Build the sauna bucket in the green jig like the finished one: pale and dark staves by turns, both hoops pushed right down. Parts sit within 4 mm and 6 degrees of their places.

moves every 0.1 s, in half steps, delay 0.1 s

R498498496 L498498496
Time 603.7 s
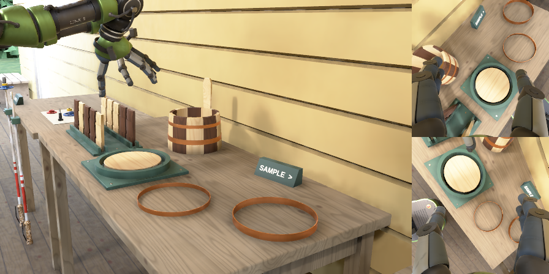C516 R447542543523589539596472506126t500425646i512574647m488574647e383500469 L451542588563575482458514410126t500575645i512426647m488426647e350506567

L502484501502500497500
L510464506505500491500
L512458507506500490500
hold
hold
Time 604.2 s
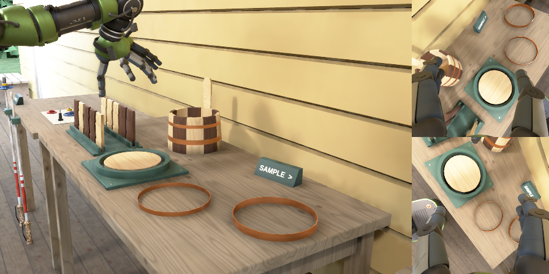C516 R446542543523589539596472506126t500425646i512574647m488574647e383500469 L452537589566573484459517410126t500575645i512426647m488426647e351506567

L499496497
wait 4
L496496495
hold
hold
hold
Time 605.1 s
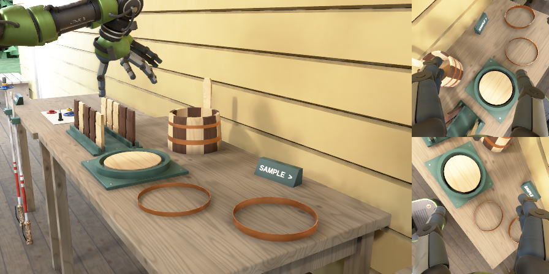C516 R446542543523589539596472506126t500425646i512574647m488574647e383500469 L452536589567573484459518410126t500575645i512426647m488426647e350506567

hold
B501502502
B503509508
B506518515
L500500504500500500500 B509527523
L498502511 B511535530
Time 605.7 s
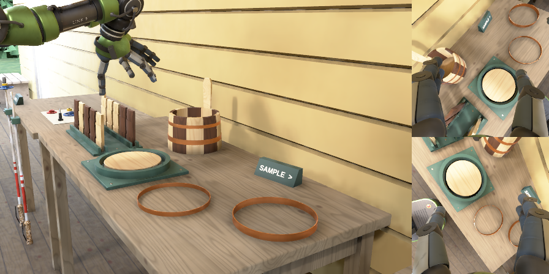C516 R445542550522589540596472509126t500425646i512574647m488574647e383500474 L450536597567573487462519409126t500575645i512426647m488426647e349506571

B513542537
B515548542
B516554546
B517558550
R496498500 B518561553
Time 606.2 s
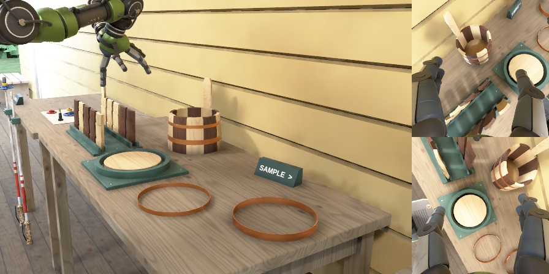C516 R435542597516589542593472523126t500425646i512574647m488574647e385500509 L432536644568573496476518405126t500575645i512426647m488426647e337506600

B518562554
B518563554
B518562553
B518559552
B516555548
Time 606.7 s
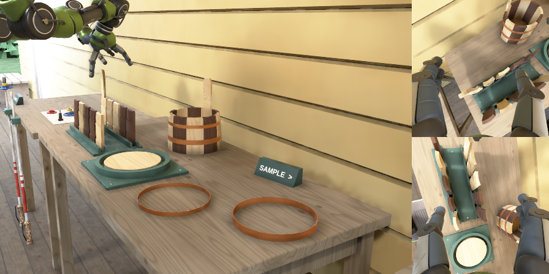C516 R410542655507589545587472541126t500425646i512574647m488574647e378500558 L398536700568573510495518402126t500575645i512426647m488426647e314506638

B515550544
B513544538
B512537533
B509529526
B507521518
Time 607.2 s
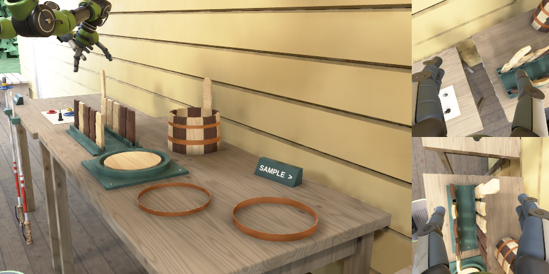C516 R384542693501589545580472554126t500425646i512574647m488574647e367500594 L366536736566573520509518402126t500575645i512426647m488426647e291506663

B504512510
hold
hold
hold
hold
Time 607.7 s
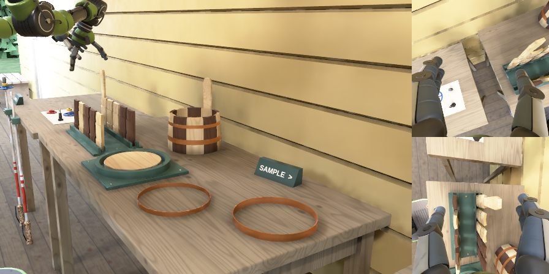C516 R380542699500589545578472556126t500425646i512574647m488574647e363500602 L360536741565573521512518402126t500575645i512426647m488426647e285506669

hold
hold
hold
hold
hold
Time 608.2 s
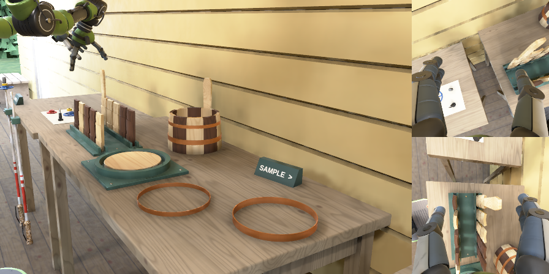C516 R379542699500589545578472556126t500425646i512574647m488574647e363500603 L360536742565573521512518402126t500575645i512426647m488426647e285506669

hold
R520510479507504504500t500506500i500494500m500494500 L501496498t500493500i500507500m500507500
R539522463513510505500t500512500i500488500m500488500 L502498501501498498500t500488500i500512500m500512500
R563536437515512509500i500489500m500489500 L501496503t500488500i500512500m500512500
R577542418515512509500t500511499i500490499m500490499 L502496501503498499500t500489500i500511500m500511500
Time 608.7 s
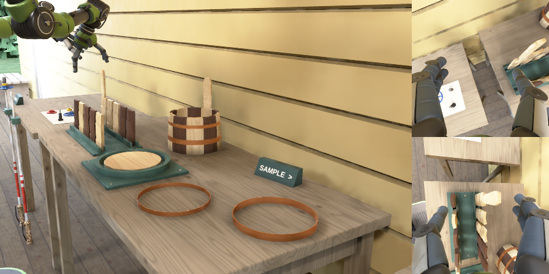C516 R383545695499587549581472552114t500433646i512565647m488565647e364502599 L360536742565572522513518402114t500566646i512435647m488435647e285506669

R589546402512512507500t500511500i500489500m500489500 L502496501503498499500t500489500i500511500m500511500
R594550393509512505500t500511500i500489500m500489500 L503496502t500489500i500511500m500511500
R596552390505512503500t500512500i500488500m500488500 L502496501501498498500t500489500i500511500m500511500
R595554391503512502500t500511500i500489500m500489500 L501496503501498498500t500489500i500511500m500511500
R593556395501512503500t500511500i500489500m500489500 L501498503501496498500t500489500i500511500m500511500
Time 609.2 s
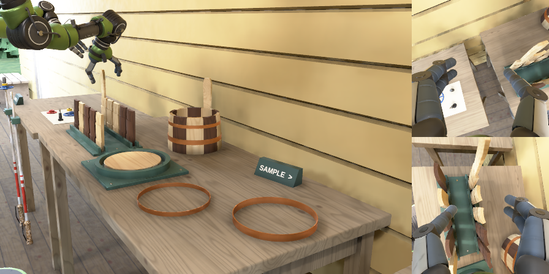C516 R403555674499583556586472542082t500450646i512549647m488549647e366509583 L361536743566572524514519403082t500550646i512451647m488451647e285506670

R587560401498510503500t500512500i500488500m500488500 L502498504t500489500i500511500m500511500
R575562417493506508500t500512500i500488500m500488500 L502496504503498499500t500489500i500512500m500512500
R560564435490498513500t500507500i500493500m500493500 L502496504503498499500i500507500m500507500
R540562464485492517500t500509498i500493499m500493499 L501496503504498498500t500491498i500507499m500507499
R522556483484488519500t500503500i500497500m500497500 L501498503t500497500i500503500m500503500
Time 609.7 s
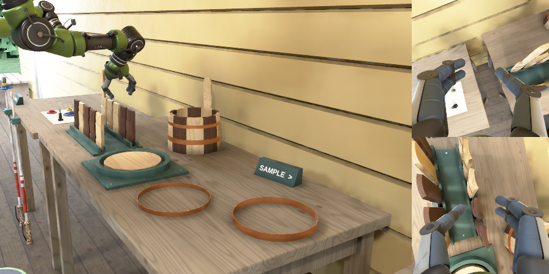C516 R420569656496584553589479539052t500465646i512534647m488534647e371510576 L362535744566571526516520403052t500535646i512466647m488466647e285506670

R508536495487490513500t500510498i500493499m500493499 L500498500501498498500t500490498i500508499m500508499
R501516498t500521494i500483496m500483496 Lt500479494i500517496m500517496
Rt500505499i500496499m500496499 Lt500494499i500505499m500505499
Rt500493502i500503501m500503501 Lt500506502i500496501m500496501
hold
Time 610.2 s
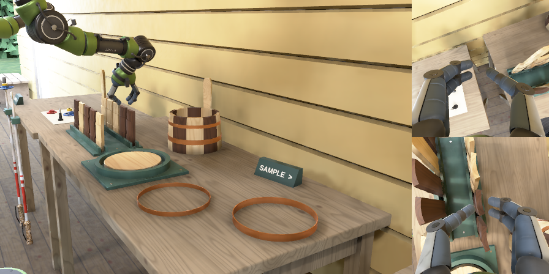C516 R422575655487587547588489545026t500480642i512523645m488523645e380505582 L362535745566570527517521404025t500520643i512478645m488478645e285506669

Lt500508502
hold
Ri500501500m500501500 L499500502
hold
hold
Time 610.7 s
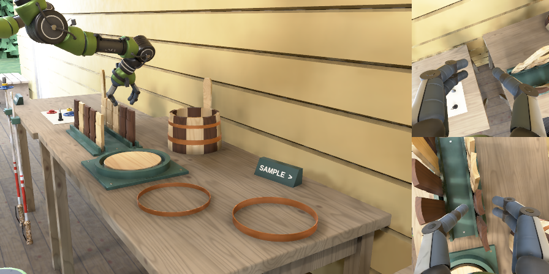C516 R422575655487587547588488545043t500469645i512529646m488529646e380505582 L362535745566570527517521404043t500531646i512470647m488470647e285506669

hold
hold
R495528504497496505500t500505500i500495500m500495500
R492558514494492510500
R491564515493492512500t500505500
R494546510496494507500t500505500i500495500m500495500
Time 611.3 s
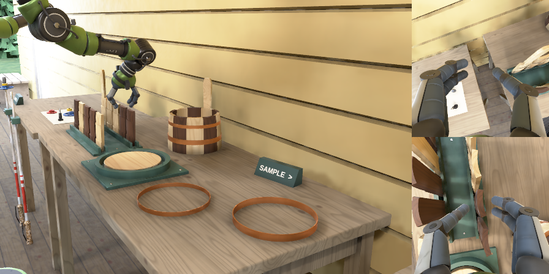C516 R421580656484588545588491547037t500472645i512527646m488527646e383502586 L361535745566570527517521404043t500531646i512470647m488470647e285506669

R495522501t500505500i500495500m500495500
R495508497t500505500i500495500m500495500
Rt500505500i500495500m500495500
Rt500505500i500495500m500495500
Rt500505500i500495500m500495500
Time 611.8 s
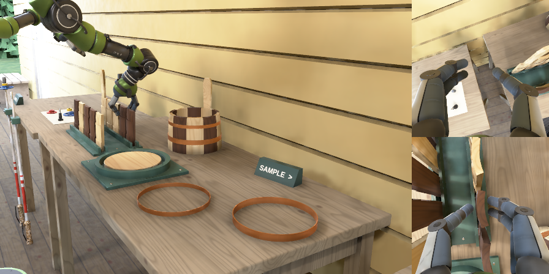C516 R421586658480588543587495550024t500479645i512520646m488520646e389497591 L362535745566570527517521404043t500531646i512470647m488470647e285506669

Rt500505500i500495500m500495500
R500498500t500505500i500495500m500495500
Rt500505500i500495500m500495500
Rt500505500i500495500m500495500
Rt500502499i500498499m500499499
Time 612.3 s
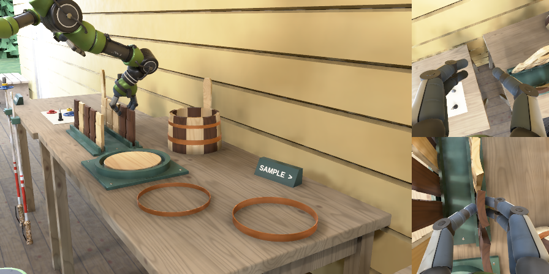C516 R421586658480588543587495550011t500486646i512514647m488513647e389496591 L362535745566570527517521404043t500531646i512470647m488470647e285506669

Rt500515493i500489495m500489495
Rt500526485i500479490m500480490
Rt500532480i500474487m500475487
Ri500474487m500475487
R498494496t500529482
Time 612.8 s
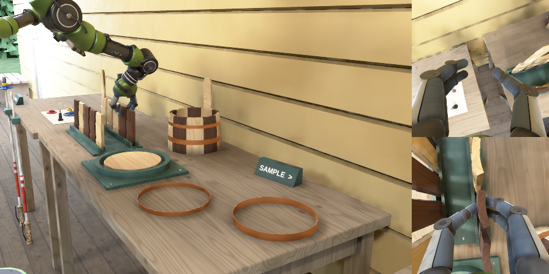C516 R421586658480588543587495550006t500489644i512513646m488512646e389496591 L362535745566570527517521404043t500531646i512470647m488470647e285506669

hold
hold
hold
hold
R498476499
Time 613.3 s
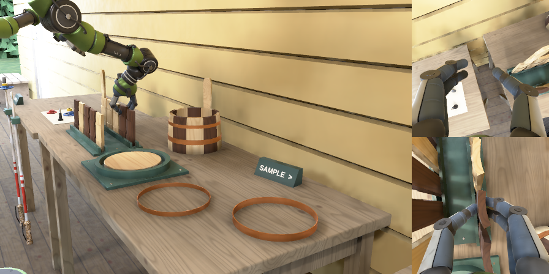C516 R420586657480588543587495550006t500489644i512512646m488512646e388497591 L362535745566570527517521404043t500531646i512470647m488470647e285506669

R500456500
R504442500505500496500
R513440498510496492500
R528448491518492485500
R546460481523488481500
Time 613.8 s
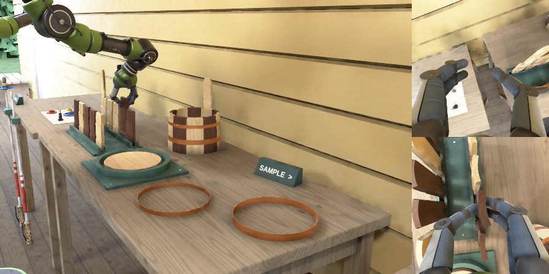C516 R422576658483587546586490550006t500489644i512513646m488512646e384501587 L362535745566570527517521404043t500531646i512470647m488470647e285506669

R563478454522486478500
R575488429518482478500
R580500397513476475500
R581506376508466475500
R572510361502452473500
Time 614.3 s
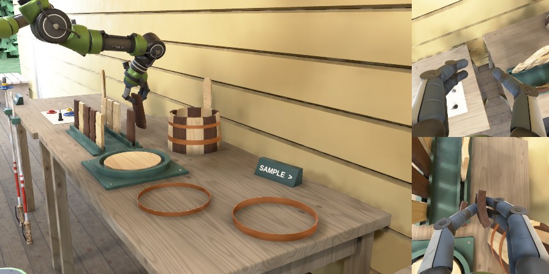C516 R439573642489582557572467561006t500489644i512513646m488512646e385504577 L362535745566570527517521404043t500531646i512470647m488470647e285506669

R559510354495440474500
R542510348487428478500
R530506345481422484500
R517500343475420495500t500528483i500474486m500474487
R510494343471424501500
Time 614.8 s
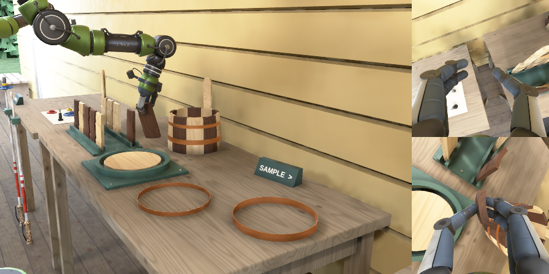C516 R449575609475588541527466590006t500489644i512512646m488512646e388504570 L362535745566570527517521404043t500531646i512470647m488470647e285506669

R503488343470434508500 L498498499
R498486343469446512500
R493486344472458516500
R491488352476468516500
R489498370482476515500
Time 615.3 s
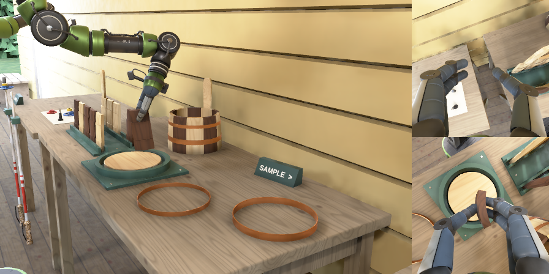C516 R449573577458590512493484598006t500489644i512512646m488512646e389505566 L362535745566570527517521404043t500531646i512470647m488470647e285506669

R491510394488482512500
R493526426493488508500
R496536456495494504500
R496528479
R498514492
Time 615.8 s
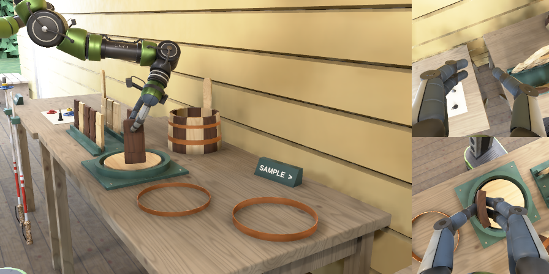C516 R447577558451587501484490598006t500489644i512512646m488512646e389505561 L362535745566570527517521404043t500531646i512470647m488470647e285506669

hold
hold
hold
R498500499
R499504495498498499500
R499508495
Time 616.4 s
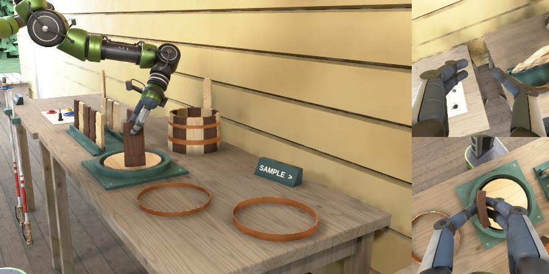C516 R447579558451587500484490598006t500489644i512512646m488512646e389505561 L362535745566570527517521404043t500531646i512470647m488470647e285506669

R499510495497500501500
R498510496
R497512498
R497512498
R497512501
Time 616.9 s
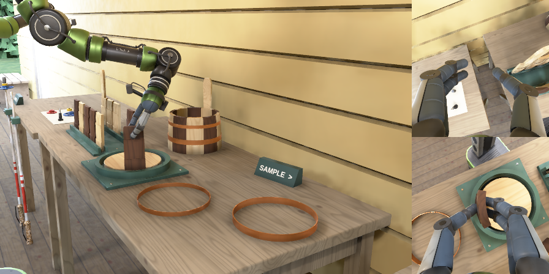C516 R447581557450587499484492598006t500489644i512512646m488512646e390504561 L362535745566570527517521404043t500531646i512470647m488470647e285506669

R498512499
R497512501
R498512499
R498512499
R498512499
